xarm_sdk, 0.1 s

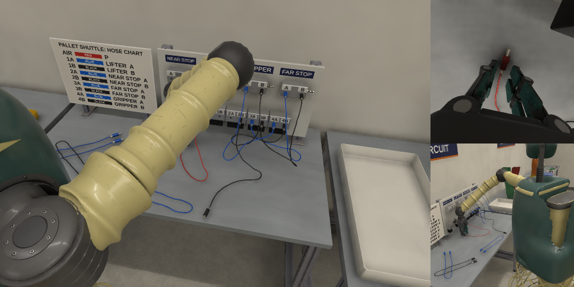R 766 137 808, 5 -11 -99, 40 -91 12, 28. Base. Camera 3 -553 1665, 63 43 -65, 59 -81 3
arm.set_servo_cartesian([765.8, 136.8, 808.2, 173.2, -0.1, 23.7])
arm.set_gripper_position(211)
base.move(0.0, 0.0, 0.0)

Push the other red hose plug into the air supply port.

arm.set_servo_cartesian([765.0, 136.9, 800.9, 173.5, -0.3, 23.3])
